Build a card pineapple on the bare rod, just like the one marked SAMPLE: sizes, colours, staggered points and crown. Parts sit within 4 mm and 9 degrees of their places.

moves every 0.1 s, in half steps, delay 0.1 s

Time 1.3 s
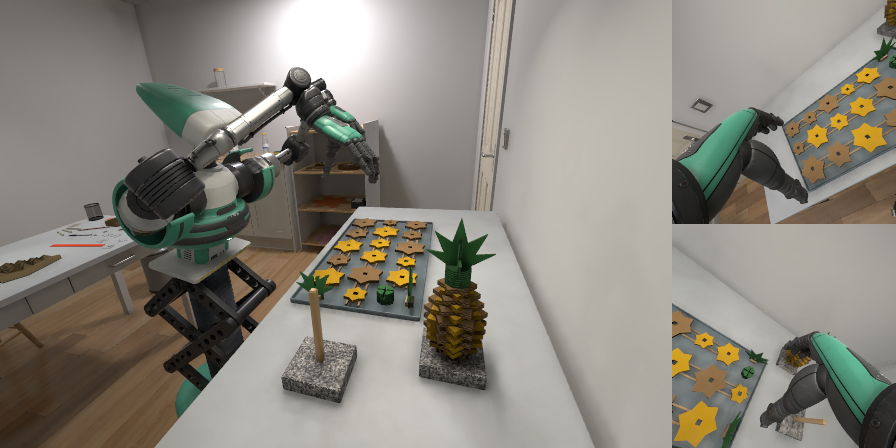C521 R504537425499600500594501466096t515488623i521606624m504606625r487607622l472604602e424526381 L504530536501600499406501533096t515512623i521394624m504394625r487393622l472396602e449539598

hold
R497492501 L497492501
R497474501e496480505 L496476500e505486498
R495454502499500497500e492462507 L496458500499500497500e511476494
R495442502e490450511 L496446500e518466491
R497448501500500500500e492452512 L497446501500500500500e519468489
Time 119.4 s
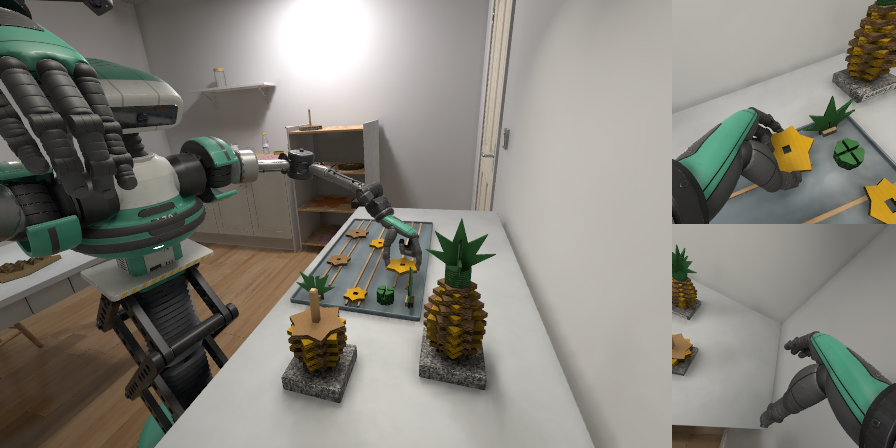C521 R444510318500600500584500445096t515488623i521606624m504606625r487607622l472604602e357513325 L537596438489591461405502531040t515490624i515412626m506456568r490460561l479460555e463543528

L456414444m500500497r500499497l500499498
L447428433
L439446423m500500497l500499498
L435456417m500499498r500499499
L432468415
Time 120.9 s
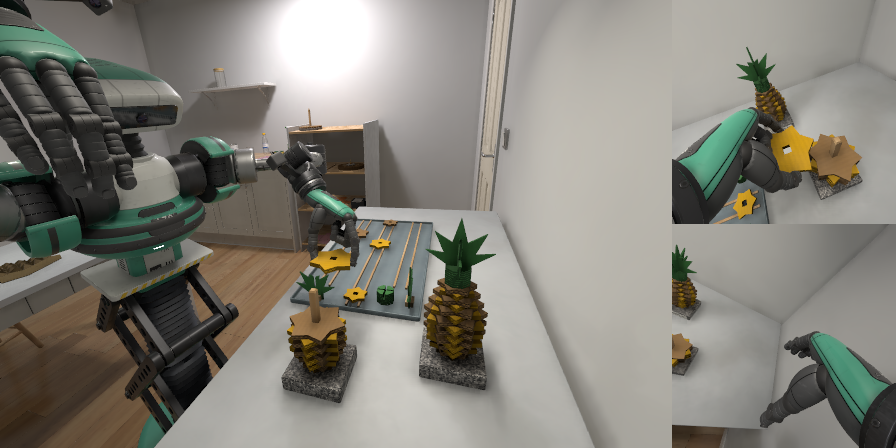C521 R444510318500600500584500445096t515488623i521606624m504606625r487607622l472604602e357513325 L493565382489591461405502531041t515490624i515413626m506455563r490458556l478458551e476536492

hold
hold
hold
hold
hold
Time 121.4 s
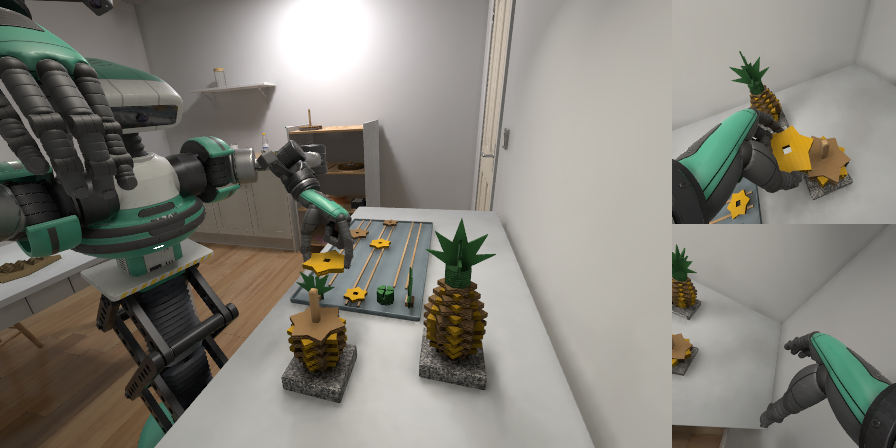C521 R444510318500600500584500445096t515488623i521606624m504606625r487607622l472604602e357513325 L492565380489591461405502531041t515490624i515413626m506455563r490458556l478458551e476536491

L492500483
L486500465
L476500442502500501500
L474500433504498502500
L477500441e495490436
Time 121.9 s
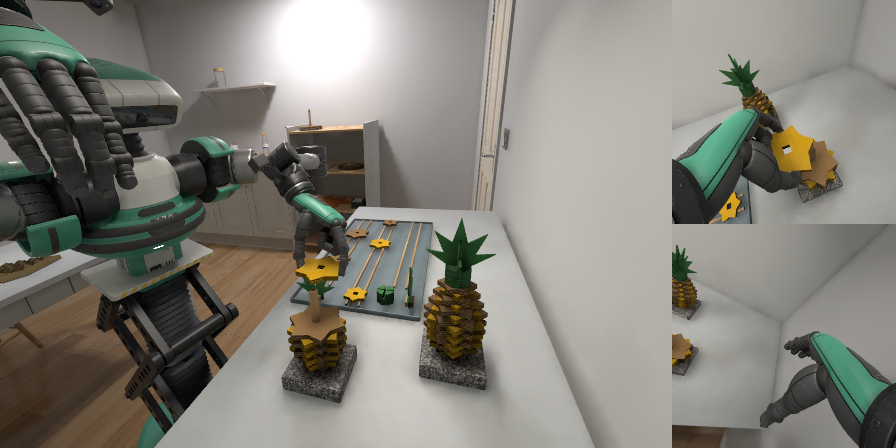C521 R444510318500600500584500445096t515488623i521606624m504606625r487607622l472604602e357513325 L488565370488592462405501531041t515490624i515413626m506455563r490458556l478458551e476536480

L484502459e495490458
L491506481
L496516494
L500518500
L500522500
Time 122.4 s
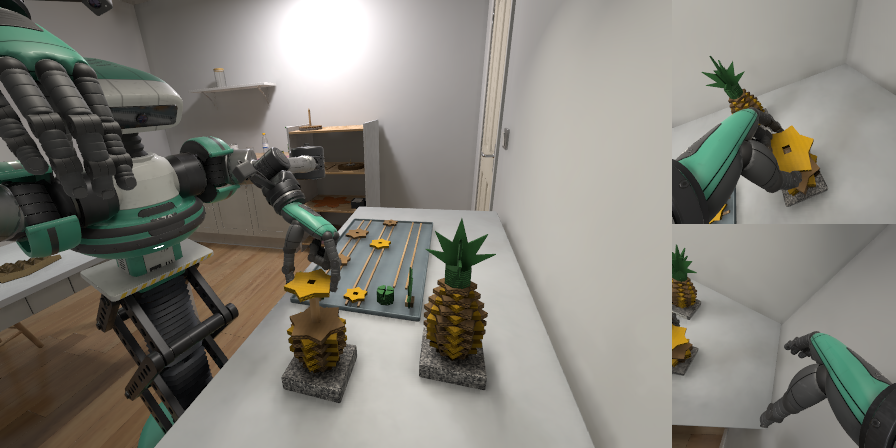C521 R444510318500600500584500445096t515488623i521606624m504606625r487607622l472604602e357513325 L486568365488592462405500530041t515490624i515413626m506455563r490458556l478458551e476536475

L500530500
L499540502
L499550502
L499554502t499490500r500499500
L498546499
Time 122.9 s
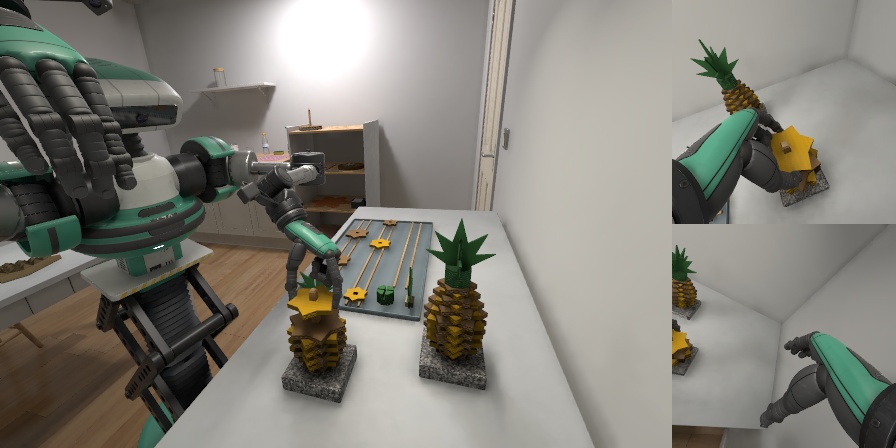C521 R444510318500600500584500445096t515488623i521606624m504606625r487607622l472604602e357513325 L486578365489592462405501530041t515490624i515412626m506455563r490458556l478458551e476541475

L498532499t500492500i501509500
L498518499t500497500i500503500
L499508502t501500500i500499500r500501500
L499502502t501501500i500499500
Lt500502500i500498500
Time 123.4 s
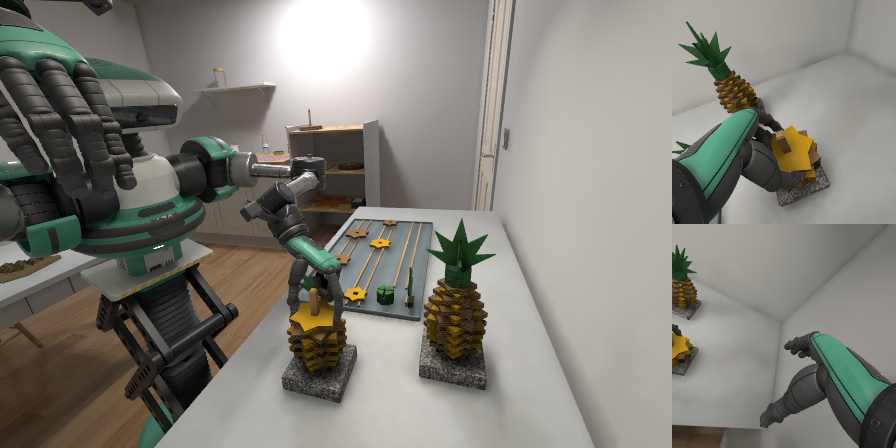C521 R444510318500600500584500445096t515488623i521606624m504606625r487607622l472604602e357513325 L486583365489592462405501530043t516490625i515410626m506455563r490458556l478458550e476543476

Lt500503500i500498500
Lt500508500i500495500m500501502r500500501l500501501
Lt500510500i500495500m500501505r500501502l500501503
Lt499510499m500501506r500501506l501503504
L500492500t499511499i500495500m500500506r500501505l501502505e500490500
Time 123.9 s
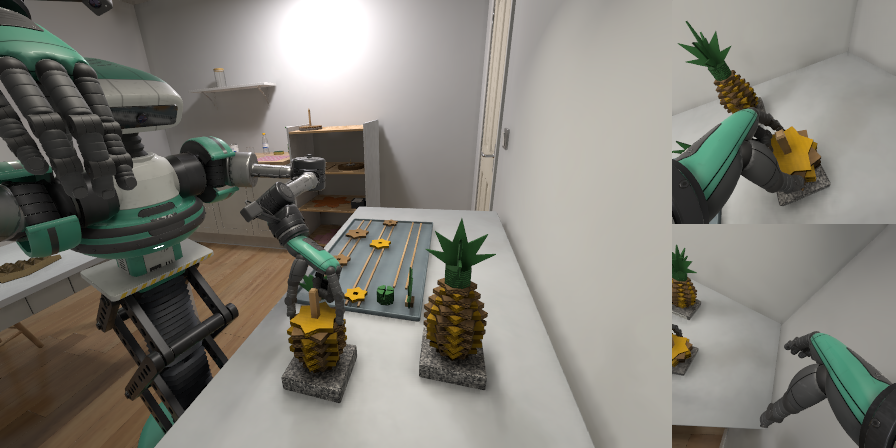C521 R444510318500600500584500445096t515488623i521606624m504606625r487607622l472604602e357513325 L486583365489592462405500530055t516500625i515405626m506456567r490459559l478460553e476544476

L501478503t499504500i500498500m500500506l501501503e502484501
L506474516500502500500t500501500i500500499m500501505r500500502e503484517
L511484538500506500500t500497500i500502500r500500502l500500502
L520494567500510500500m500500502r500500502l501501502
L523504592500516500500r500500502l500500502
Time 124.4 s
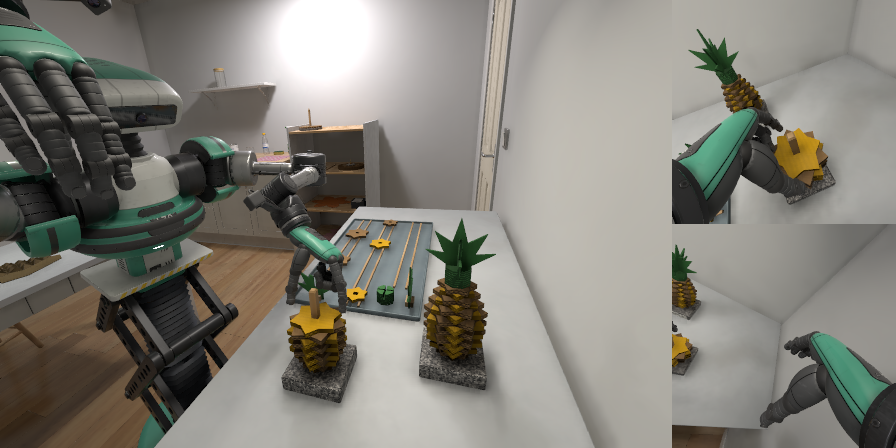C521 R444510318500600500584500445096t515488623i521606624m504606625r487607622l472604602e357513325 L488579371488592463406501534058t515503624i515403625m506457574r490459564l479461557e476541483

L526508609499518502500r500500502l500500502
L523510615499518502500e481498626
L520514618499518502500e470494625
L518514617500518500500e460494618
L518516617499518502500e450494616
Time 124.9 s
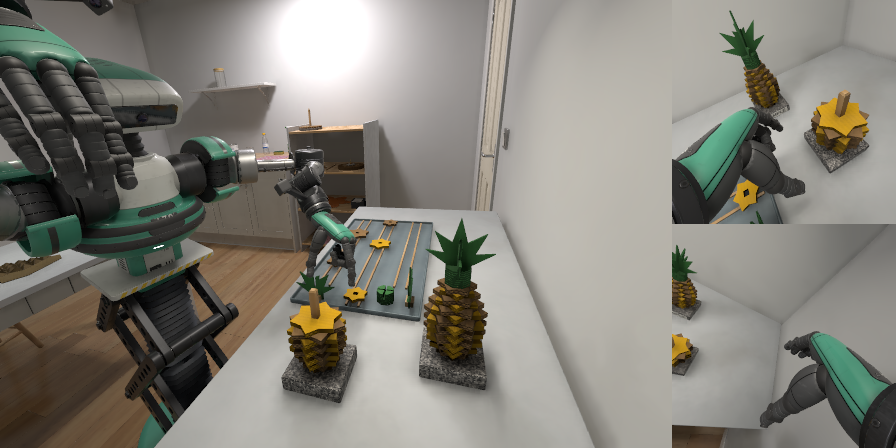C521 R444511318500600500584500445096t515488623i521606624m504606625r487607622l472604602e357513325 L493583400482592465412501547058t515503624i515404626m506456574r490459565l478461559e471541514

L519514615499520502500
L518516617499520502500
L521514616500518500500
L521514616500518500500
L519516615499518502500
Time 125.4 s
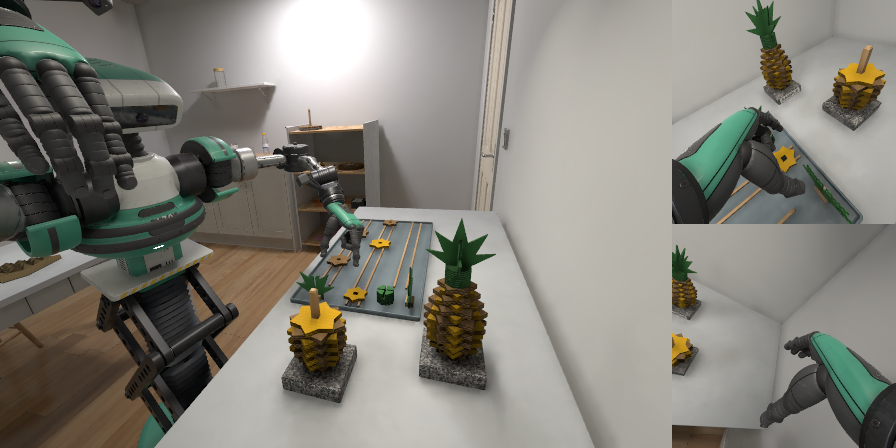C521 R444510318500600500584500445096t515488623i521606624m504606625r487607622l472604602e357513325 L497586429477592468421502561058t515503624i515404626m506456574r490459565l478461559e455539537

L518516617499520502500
L518516617500520500500
L521514616500520500500
L521514616500518500500
L519514615499518502500
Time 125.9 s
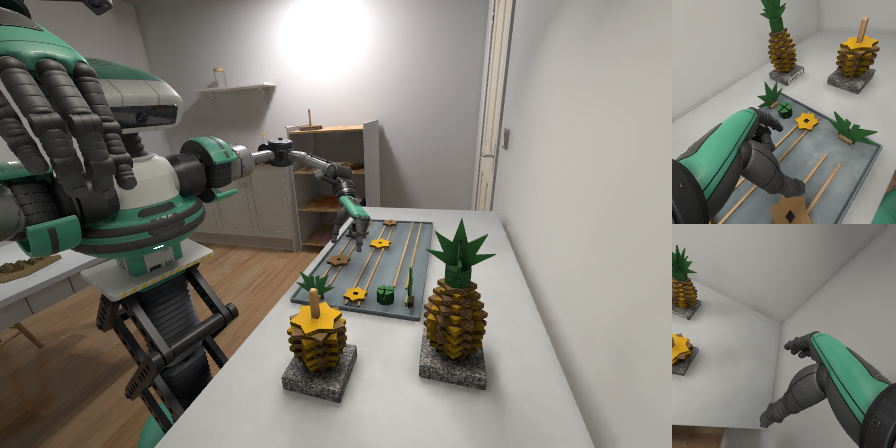C521 R444510318500600500584500445096t515488623i521606624m504606625r487607622l472604602e357513325 L502590458472592471431502572058t515503624i515404626m506456574r490459565l478461559e440535549

L519516615500520500500e473502516
L519516615500520500500e476506513
L521514616500520500500
L520516618500520500500
L518516617500520500500
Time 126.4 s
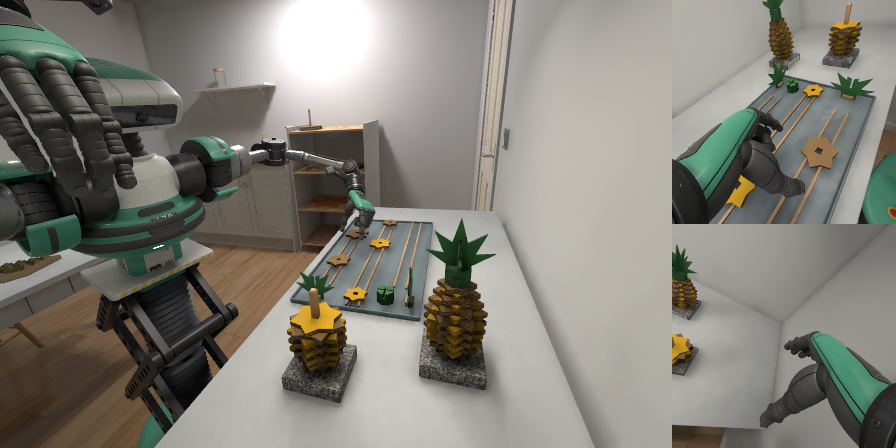C521 R444510318500600500584500445096t515488623i521606624m504606625r487607622l472604602e357513325 L506594488468591476444502583058t515503624i515404626m506456574r490459565l478461559e435535552

L519516615500518500500
L519516615502518501500
L519518610502518501500
L519520606502518501500
L516526585500516500500
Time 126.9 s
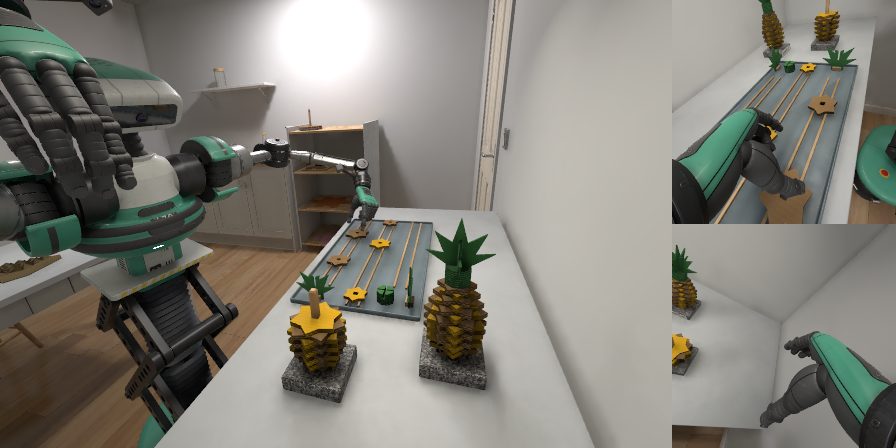C521 R444510318500600500584500445096t515488623i521606624m504606625r487607622l472604602e357513325 L510598516464591480457502590058t515503624i515404626m506456574r490459565l478461559e440537549

L509534555500514500500
L505530527
L502518510
hold
hold
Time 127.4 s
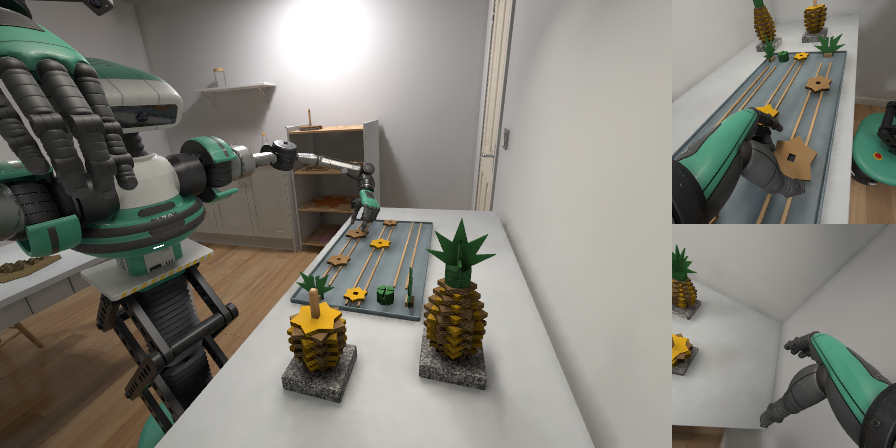C521 R444510318500600500584500445096t515488623i521606624m504606625r487607622l472604602e357513325 L512604524463591482463503593058t515503624i515404626m506456574r490459565l478461559e445538546

hold
L498514499502502501500
L496530498
L497536496
L498532499t500496500i500502500
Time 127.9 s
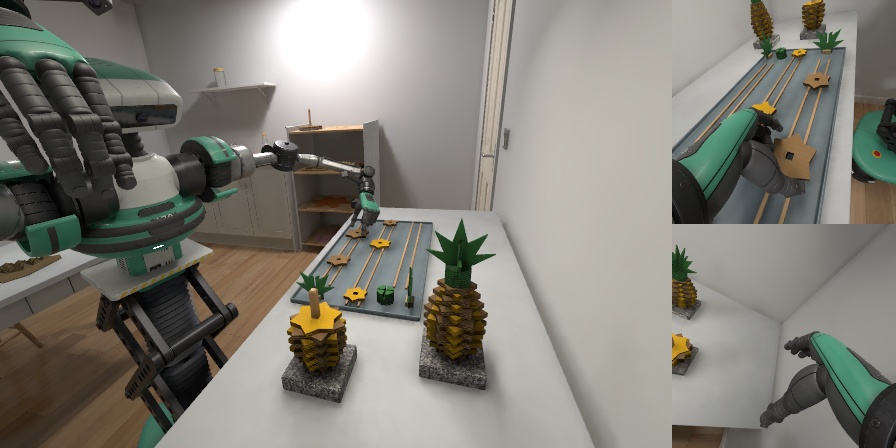C521 R444510318500600500584500445096t515488623i521606624m504606625r487607622l472604602e357513325 L511608524462591484463501593058t515503624i515404626m506456574r490459565l478461559e447539545

L500520500501500498500t500494500i500504500
Lt500494500i500504500
L500502500t500494500i500504500
Lt500494500i500504500
Lt500494500i500504500
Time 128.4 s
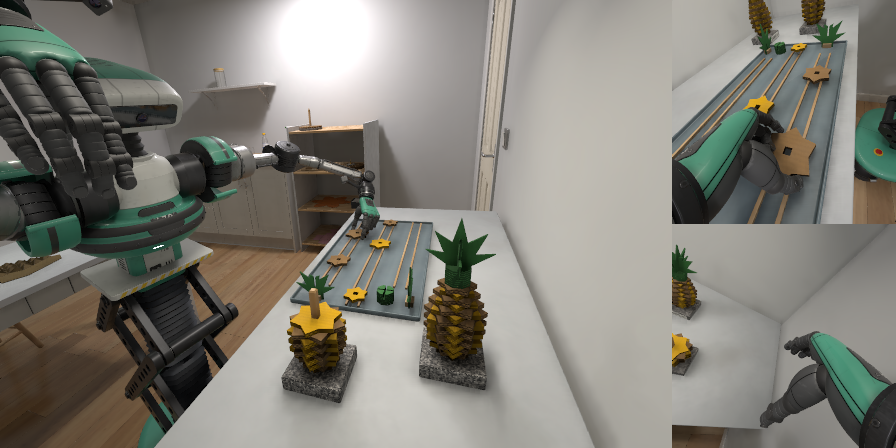C521 R444510318500600500584500445096t515488623i521606624m504606625r487607622l472604602e357513325 L511611524463592484463501593046t515494624i515409626m506456574r490459565l478461559e447539544

Lt500495500i500504500
Lt499500500i500504500
Lt500498500i500501500
L500498500t500493500i500505500m500500499l501500499
L498494499t500488500i500508500m500500497r500500497l501500497
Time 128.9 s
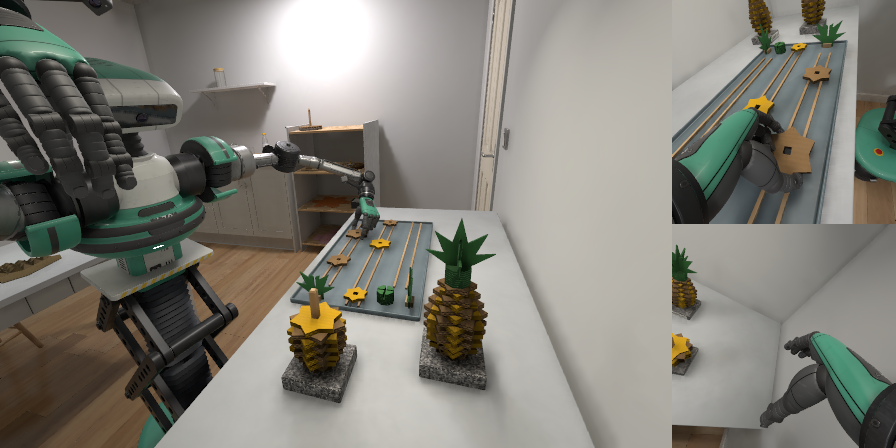C521 R444510318500600500584500445096t515488623i521606624m504606625r487607622l472604602e357513325 L511611524463592484463501593043t516492624i515412626m506456574r490459565l478461559e447539544

L498480495500498500500t500487500i501511500
L497468488500496500500t500487499i501512500m500500497r500500497
L491464463500488500500m500500497r500500497l501499497
L484468435500482500500m500500497
L480468411500474500500m500500497r500500497e450490532
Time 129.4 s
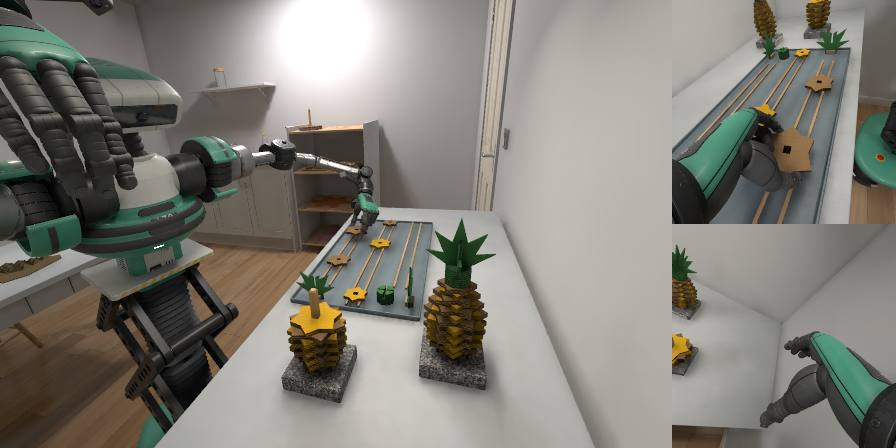C521 R444510318500600500584500445096t515488623i521606624m504606625r487607622l472604602e357513325 L510605517464592482457501590040t515490624i515413625m506456569r490459561l479460555e441537548

L477468399500470500500m500500497r500499497l500500498e447492528
L475466393500468500500
L473468392497470501500m500500497r500499497l500499498
L476468391497470501500
L476468391500468500500m500500497l500499499
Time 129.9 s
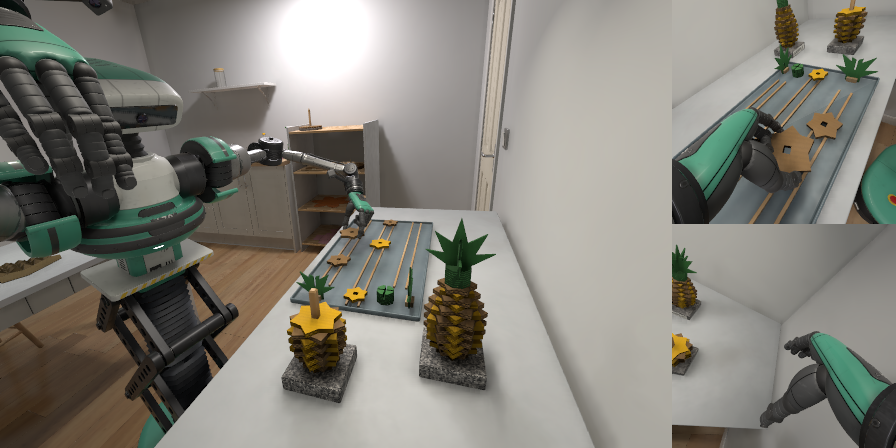C521 R444510318500600500584500445096t515488623i521606624m504606625r487607622l472604602e357513325 L504597490470591473435501576040t515490624i515413625m506456565r490458557l479459552e431534553

L476466391500468500500m500499498r499499499l500499499
L475466393500468500500
L475468393497468501500
L475468393498468499500
L474468391500468500500
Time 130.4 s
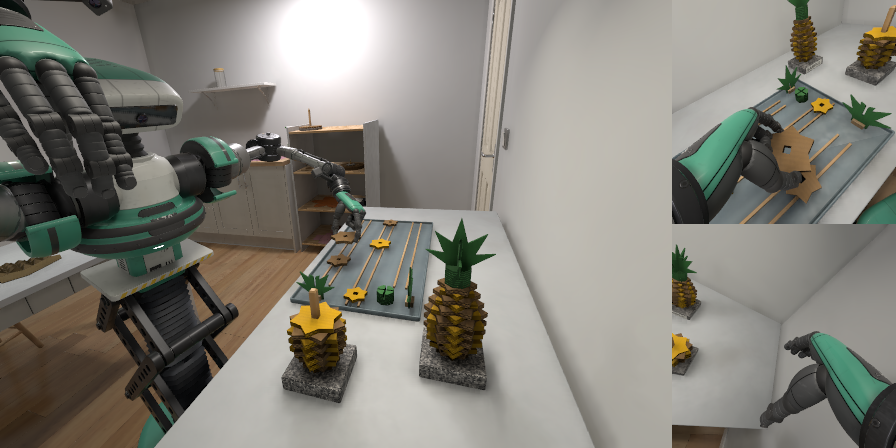C521 R444510318500600500584500445096t515488623i521606624m504606625r487607622l472604602e357513325 L499589463479592466417501556041t515490624i515413625m506455563r490458556l478459551e432530553

L476468391502468501500
L476468391499468502500
L478468392500468500500
L478468392500468500500
L478466392501466498500
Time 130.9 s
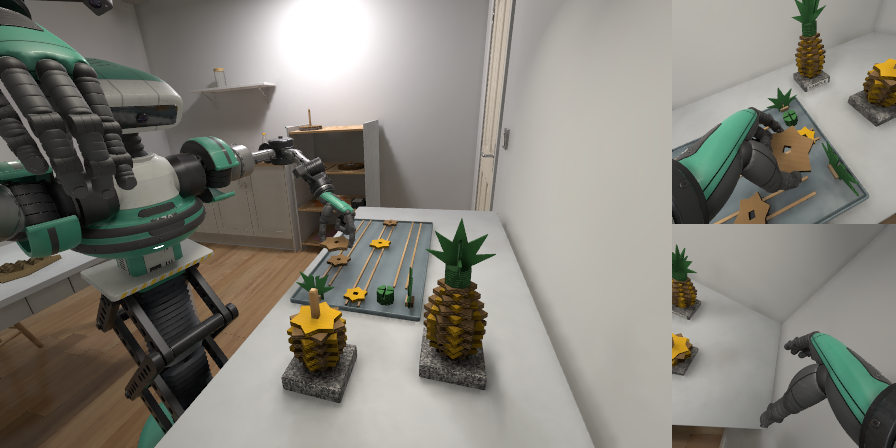C521 R444510318500600500584500445096t515488623i521606624m504606625r487607622l472604602e357513325 L494581435488592462405501533041t515490624i515413625m506455563r490458556l478459551e449537543

L478466392499466497500e597538397
L476466391499468497500
L476466391501468498500
L474470391502468501500
L477468390500468500500e559508342
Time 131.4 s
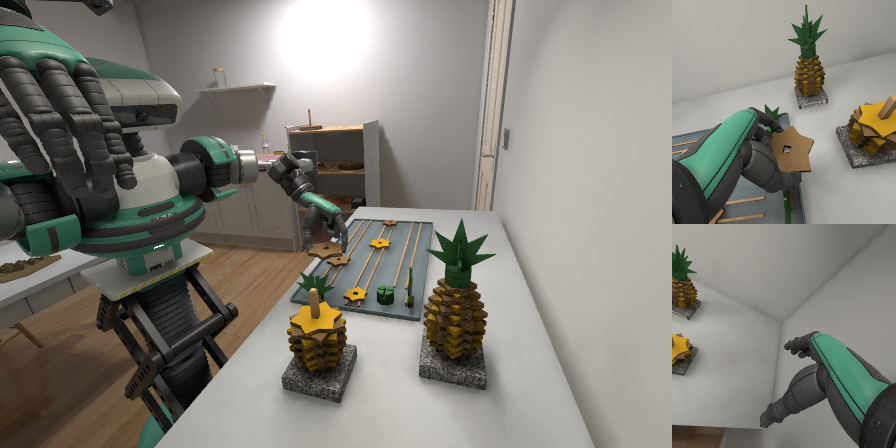C521 R444510318500600500584500445096t515488623i521606624m504606625r487607622l472604602e357513325 L488573408499591460400501505041t515490624i515413625m506455563r490458556l478459551e471545513

L476468391501470498500e540496340
L476468396501470498500e522488345
L477470403501472498500e505486357
L481478423501478498500e496486390
L487484448500486500500
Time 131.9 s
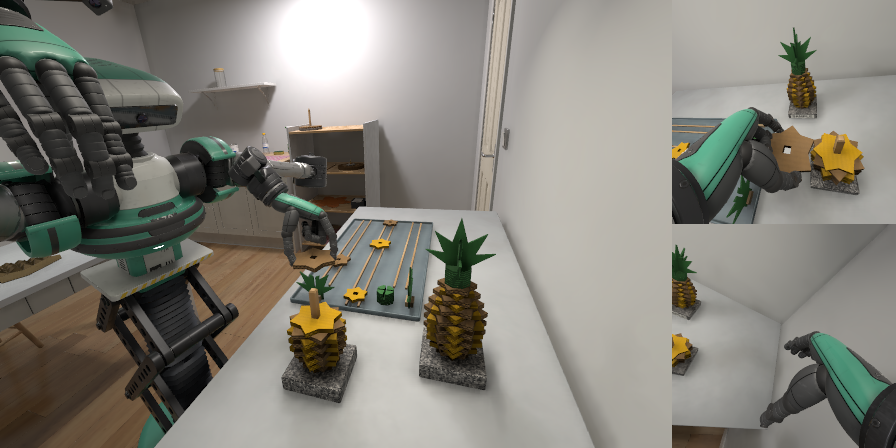C521 R444510318500600500584500445096t515488623i521606624m504606625r487607622l472604602e357513325 L483566383509592461402501481041t515490624i515413625m506455563r490458556l478459551e476543477

L495492473498492499500
hold
L500500500
hold
hold
